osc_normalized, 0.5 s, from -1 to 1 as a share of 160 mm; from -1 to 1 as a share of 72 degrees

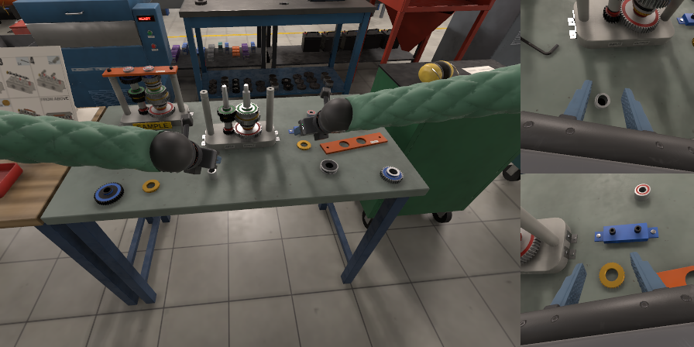R 817 -233 71, 70 12 -71, 17 -98 0, 65. L 694 87 82, 66 -24 -71, -34 -94 0, 44. Base. Head -6 45. Camera 143 -9 576, 69 -7 -72, -10 -100 0

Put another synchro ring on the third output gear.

[0.003, 0.019, -0.225, 0.000, 0.000, 0.000, -0.19, 0.001, -0.002, -0.002, 0.000, 0.000, 0.000, 0.19, 0.000, 0.000, 0.000, 0.000, 0.000]
